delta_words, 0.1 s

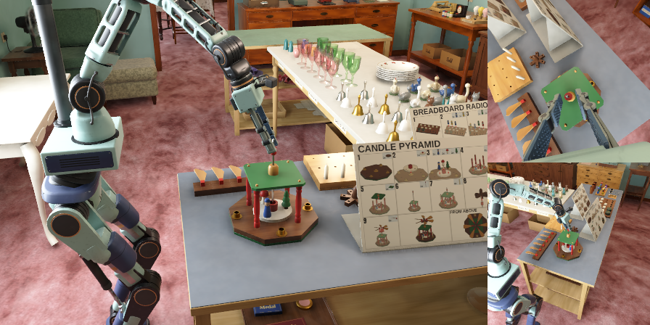R 67 532 1175, 40 91 -8, -18 -1 -98, 34. Base. Camera 794, -1 45 89, 100 2 0

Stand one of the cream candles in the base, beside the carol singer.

R right 2 up 37 away 6 tipaway 0 B500500500
